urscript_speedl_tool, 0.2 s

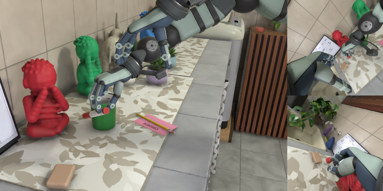R -93 325 660, -23 93 -28, -82 -34 -46, 11, tips 12 28 104, 19 52 105, 5 50 105, -8 36 47. L 8 175 585, 0 100 0, 95 0 -30, 81, tips 13 10 103, 18 -89 104, 3 -89 105, -11 -90 102. Camera 1343, 1 40 92, 100 -3 0

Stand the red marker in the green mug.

speedl(in_tool([-0.037, 0.014, -0.096, -0.17, 0.37, 0.65]), a=5) # right
rq_move(255) # right
set_thumb([0.000, 0.000, 0.000]) # right
set_index([0.000, 0.000, 0.000]) # right
set_middle([0.000, 0.000, 0.000]) # right
set_ring([0.000, 0.000, 0.000]) # right
speedl(in_tool([0.002, -0.001, 0.000, 0.00, 0.00, 0.00]), a=5) # left
rq_move(0) # left
set_thumb([0.000, 0.000, 0.000]) # left
set_index([0.000, 0.000, 0.000]) # left
set_middle([0.000, 0.000, 0.000]) # left
set_ring([0.000, 0.000, 0.000]) # left
